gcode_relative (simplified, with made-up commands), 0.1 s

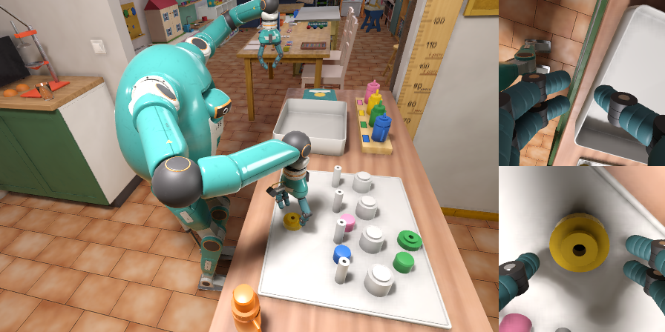R 402 -342 875, 1 0 -100, -56 83 -1, 69, tips 0 -44 145, 12 43 146, -12 42 146. L 333 329 1097, -1 0 -100, 100 8 -1, 19, tips 0 19 145, 12 -17 147, -12 -17 147. Base. Camera 349 -894 1475, -9 79 -61, 100 7 -6

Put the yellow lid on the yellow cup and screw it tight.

T1 G91 G1 X0.2 Y-1.4 Z-6.0 A0.0 B0.0 C0.0 S69.4
T2 G91 G1 X0.0 Y0.0 Z0.0 A0.0 B0.0 C0.0 S18.4
